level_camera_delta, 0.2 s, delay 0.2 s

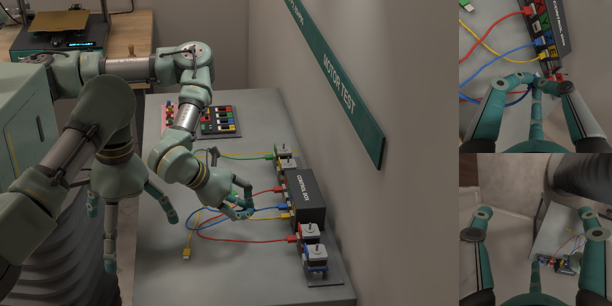R -179 618 714, 0 100 0, 13 0 99, 142, tips 0 -82 147, 71 41 147, -71 41 147. L 34 812 1018, 69 69 23, 65 -72 22, 5, tips 0 3 144, 13 -5 145, -13 -4 145. Base. Camera 914, -1 55 84, 100 1 0

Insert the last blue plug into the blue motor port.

R500500500 L546531399501527494495t500496498i480504489m520505489 B500500500
